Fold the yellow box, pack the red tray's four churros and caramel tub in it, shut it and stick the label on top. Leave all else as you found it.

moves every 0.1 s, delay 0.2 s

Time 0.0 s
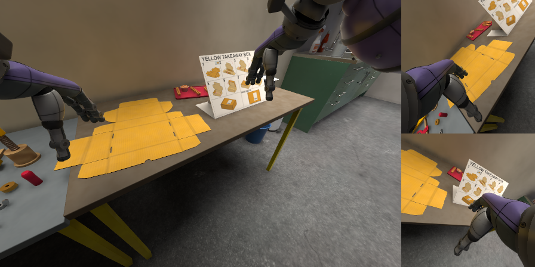C537 R541530341500600500490500600096t515488623i521606624m504606625r487607622e600519283 L442539304500600500510500401096t515512623i521394624m504394625r487393622e382520247 E494538

hold
R500498500 L500498500
R500493499e499496500 L500494500e501500504
R500487499e498491500 L500487499e502498505
R500482500e497488501 L500483499e503495506
R500482500e497488501 L500482500e504494505
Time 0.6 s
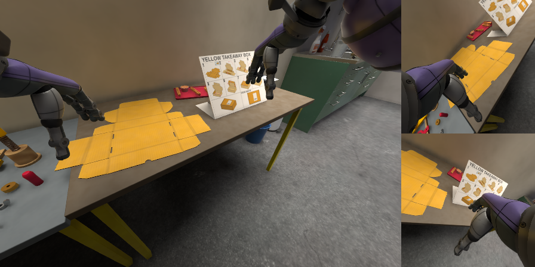C537 R541529341500600500490500600096t515488623i521606624m504606625r487607622e599519283 L442538304500600500510500401096t515512623i521394624m504394625r487393622e383521249 E494538

R500479500e497484499 L500478500501500500500e504489504
R500480500501500500500e498482498 L500480500e504486502
R500481500e499482498 L500481500e503486502
R500483500e499483498 L500483500e503486501
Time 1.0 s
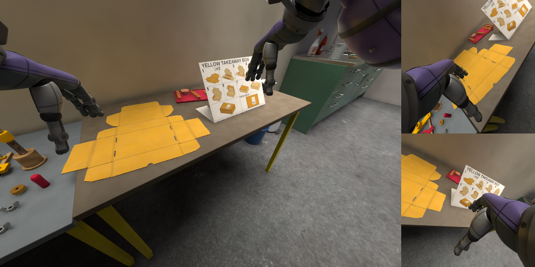C537 R541527343500600501490499600096t515488623i521606624m504606625r487607622e598519285 L442537306501600501510501401096t515512623i521394624m504394625r487393622e384524253 E494538

R500480500e498482499 L500481500e503485502
R500481500e498482499 L500481500e503486502
R500482500e498482499 L500482500e503486502
R500481500e498482499 L500481500e503485501
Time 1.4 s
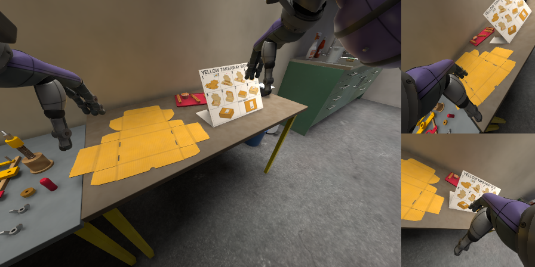C537 R541527345500600501490499600096t515488623i521606624m504606625r487607622e597520286 L442537308501600501510501401096t515512623i521394624m504394625r487393622e385526255 E494538

R500480500e498481499 L500480500e503484501
R500479500e499479498 L500479500e503482501
R500478500e499478498 L500478500e503482501
R500477500e498477498 L500477500e503482501
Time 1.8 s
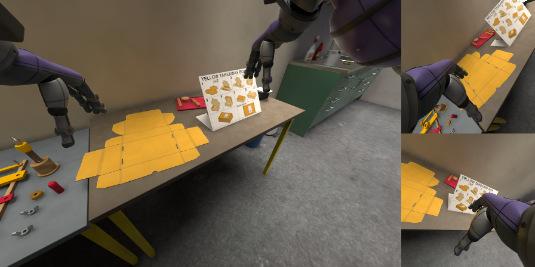C537 R540527347500600501490499600096t515488623i521606624m504606625r487607622e596520288 L442536310501600501510501401096t515512623i521394624m504394625r487393622e386528257 E494538

R500477500e498477498 L500477500e503481501
R500479500e499479498 L500479500e503483501
R500481500e499480497 L500481500e503484500
R500480500e499478497 L500480500e503483500
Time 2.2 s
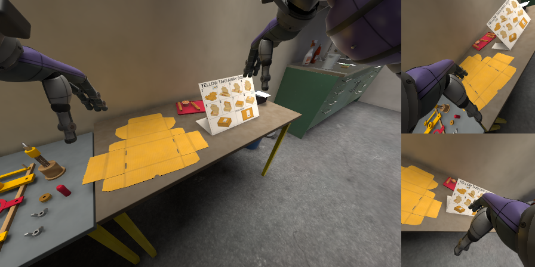C537 R540526349500600501490499600096t515488623i521606624m504606625r487607622e595520289 L441536312501600501510501401096t515512623i521394624m504394625r487393622e387529260 E494538

R500481500e499479497 L500480500e503484500
R500483500e499481497 L500483501e503485499
R500488501e500483496 L500488501e502487497
R500496501499500500500e500490497 L500495501499500500500e502495499
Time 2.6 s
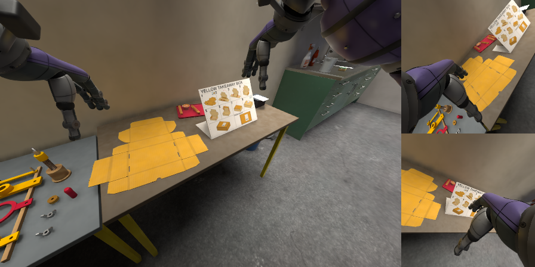C537 R540527352500600501490499600096t515488623i521606624m504606625r487607622e594520290 L441537315501600501510501401096t515512623i521394624m504394625r487393622e388532263 E494538

R500500501 L500500500e503502502
hold
R500499500 L500499500
hold
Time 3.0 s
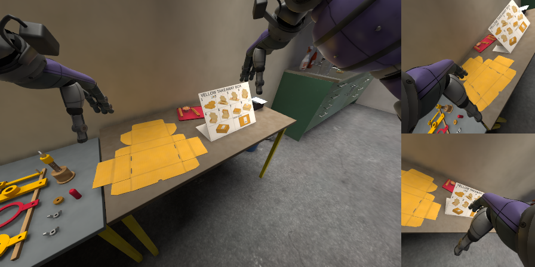C537 R540531354500600500490500600096t515488623i521606624m504606625r487607622e594522291 L441541316501600499510499401096t515512623i521394624m504394625r487393622e388535264 E494538

hold
B501499502
B507495512
B515488526
B524482542
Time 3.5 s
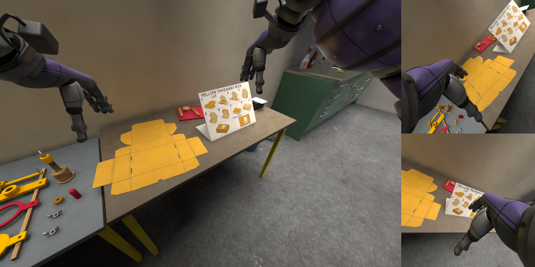C537 R540530354500600500490500600096t515488623i521606624m504606625r487607622e594522293 L441540317501600500510500401096t515512623i521394624m504394625r487393622e389535264 E494538

B532477554
B538473565
B540471569
B542470571
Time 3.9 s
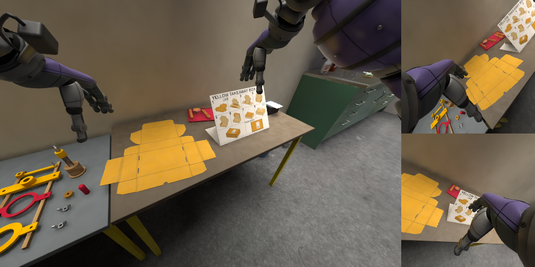C537 R540530353500600500490500600096t515488623i521606624m504606625r487607622e593522296 L441540317501600500510500401096t515512623i521394624m504394625r487393622e388535263 E494538

B541471570
B537474563
B532478554
B525482544
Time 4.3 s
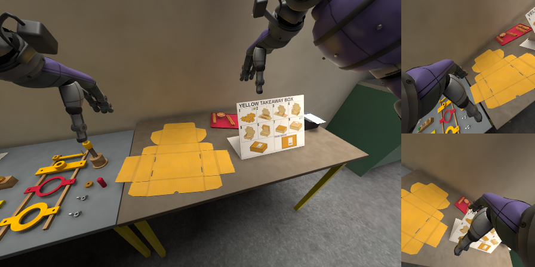C537 R540531353500600500490500600096t515488623i521606624m504606625r487607622e593521294 L441540316500600500510500401096t515512623i521394624m504394625r487393622e388535263 E494538

B516488529
B507495512
hold
hold
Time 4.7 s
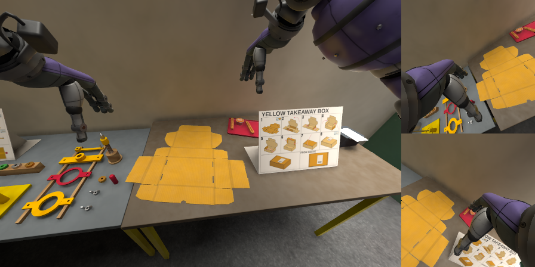C537 R540531353500600500490500600096t515488623i521606624m504606625r487607622e593521290 L441540316501600500510500401096t515512623i521394624m504394625r487393622e388535263 E494538

hold
hold
hold
hold
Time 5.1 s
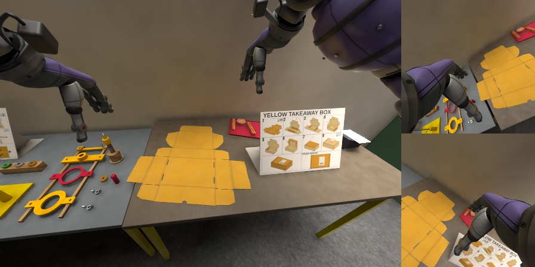C537 R540530353500600500490500600096t515488623i521606624m504606625r487607622e594521291 L441540317501600500510500401096t515512623i521394624m504394625r487393622e389535264 E494538

hold
E502505
E510522
E519541
E524550
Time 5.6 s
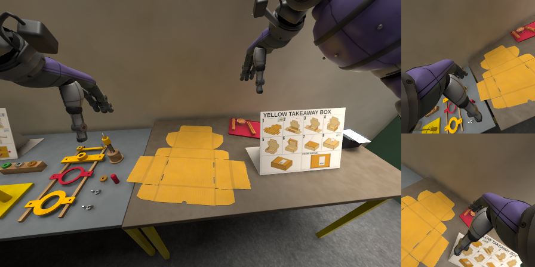C538 R540530353500600500491500600096t515488623i521606624m504606625r487607622e594521291 L441540317501600500510500400096t515512623i521394624m504394625r487393622e389535264 E494538

E518539
hold
hold
hold
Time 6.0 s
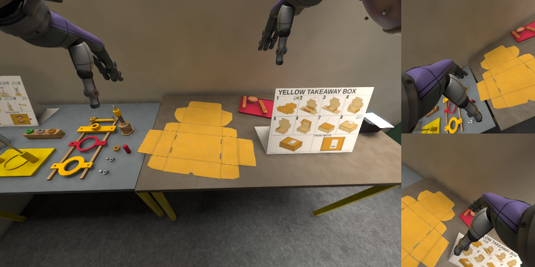C548 R551527352500600500499500600096t515488623i521606624m504606625r487607622e599518285 L449536324501600500501500400096t515512623i521394624m504394625r487393622e392531276 E499549

hold
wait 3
Lt514491502i501494498m500497500
Lt545464498i502482491m500486497r499494498
Lt559434481i504473484m500477494r498484493
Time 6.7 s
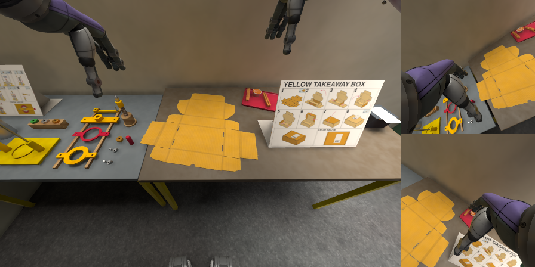C549 R552526352500600500500500600096t515488623i521606624m504606625r487607622e600517284 L450536324501600500500500400096t515512623i521394624m504394625r487393622e392531277 E499550

Lt542414461i505470477m500466485r496469483
Lt502418453i503480483m500471484r496475485
Lt480446468i502490490m500478484r497480484
Lt479474485i501495494m500489490r499491490
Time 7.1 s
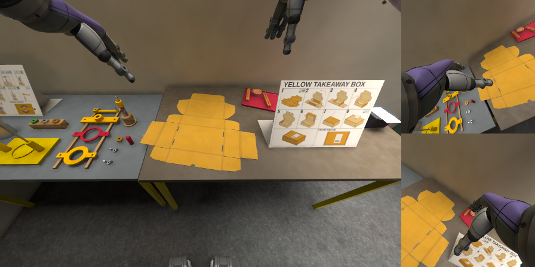C549 R552526352500600500500500600096t515488623i521606624m504606625r487607622e600517284 L450536324501600500500500400057t580436598i525365607m504363615r485369611e392531277 E499550

Lt490492495r499494493
Lt495497499i500496496r500498497
L500501502t497499500
L501504507498502499500
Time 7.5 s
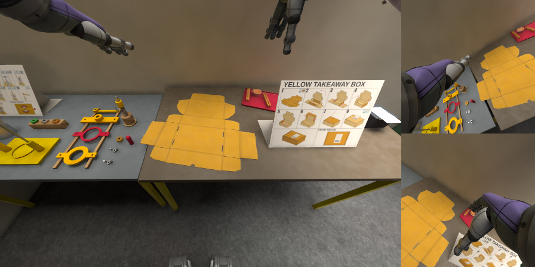C549 R552526352500600500500500600096t515488623i521606624m504606625r487607622e600517284 L450536324501600500500500400028t558397575i526361602m504347603r482356598e392531277 E499550

L502509515496504499500t499499500i500497496
L502515524495506499500
L502522532494507498500
L500529536494508497500t498499500i501497496
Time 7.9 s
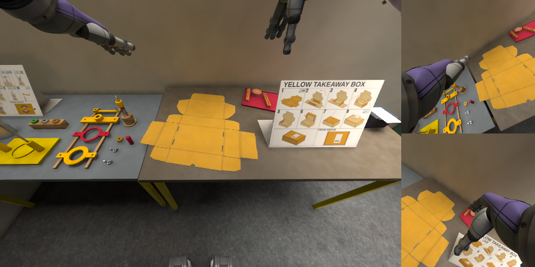C549 R552526352500600500500500600096t515488623i521606624m504606625r487607622e600517284 L450538329501600496496496400029t556396575i526358599m504347602r483355597e394533279 E499550

L499539541493509498500t496498500
L496547542494509499500
L492557542494509499500t498499500
L489563538495508500500t502501500
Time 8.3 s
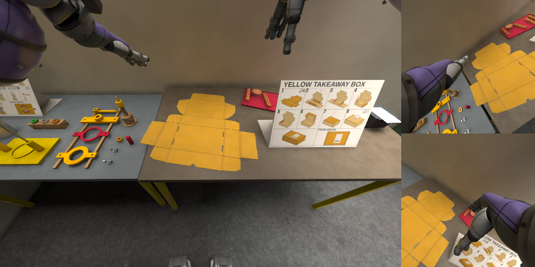C549 R552526352500600500500500600096t515488623i521606624m504606625r487607622e600517284 L451552345503599485484485402028t554395575i527358599m504347602r483355597e400540283 E499550

L486568533496508502500t502501500
L484569526496508504500t502501500i500498498
L482568519497507505500i500498497
L483560512498506504500i500498497
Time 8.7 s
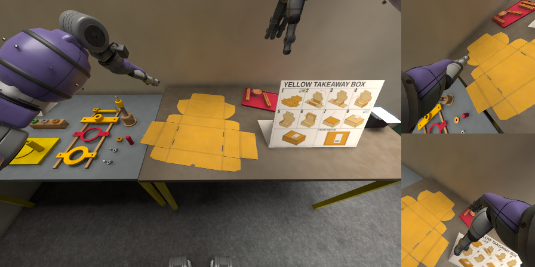C549 R552526352500600500500500600096t515488623i521606624m504606625r487607622e600517284 L446580360499597476472477407029t555396575i527358599m504347602r483355597e406549286 E499550

L484553506498505504500
L487540503498504504500i500501500
L491527501499503503500i500501501
L496513500
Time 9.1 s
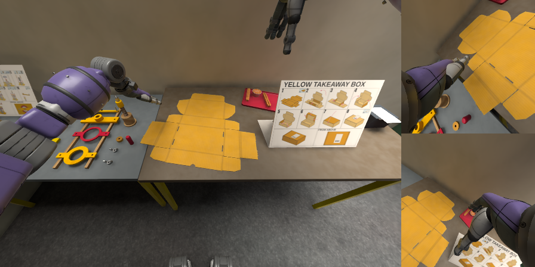C549 R552526352500600500500500600096t515488623i521606624m504606625r487607622e600517284 L438605364491595472465470411030t556396575i527356596m504347602r483355597e411555287 E499550

hold
hold
hold
L500500500
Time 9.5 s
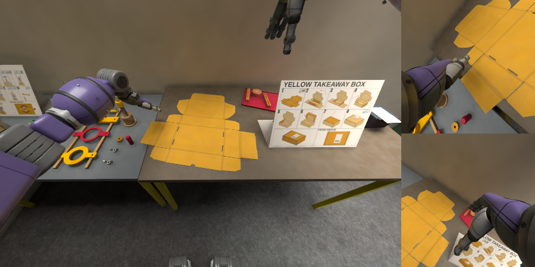C549 R552526352500600500500500600096t515488623i521606624m504606625r487607622e600517284 L436610364489595471464469412030t556396575i527357597m504347602r483355597e412557287 E499550

Rt504502501i500502499
Rt531521502i501510496m500507499r500502499
Rt555551491i503526485m500518496r499512496
Rt555578471i505533477m500531489r497520491
Rt520589454i505528477m500537480r496532480
Rt490568460i503518483m501524485r496524482
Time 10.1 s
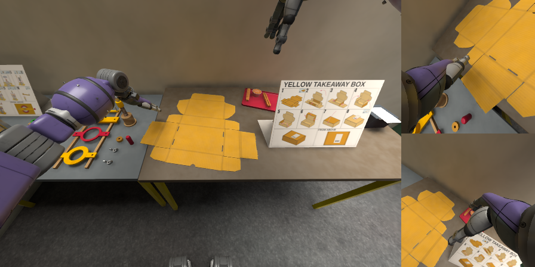C549 R552526352500600500500500600086t559519622i523622617m504619623r487614619e600517284 L436610364489595471464469412030t556396575i527357597m504347602r483355597e412557287 E499550

Rt479538477i501508491m501512490
Rt485515492m500506494r499506493
Rt492505498i500501499
Rt495503500i500501499
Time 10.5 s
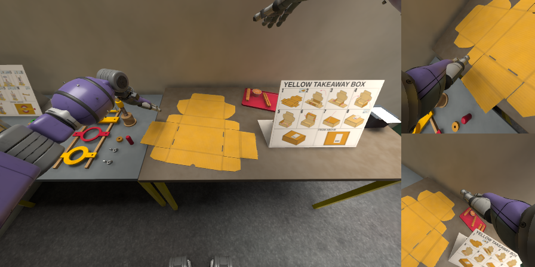C549 R552526352500600500500500600031t562599577i526641600m505649606r483642600e600517284 L436610364489595471464469412030t556396575i527357597m504347602r483355597e412557287 E499550

R497502500500500502500t497502499m500501499
R492505500499500505500i500501498
R486508499497501510500e502504499
R480510498496501514500e502505499
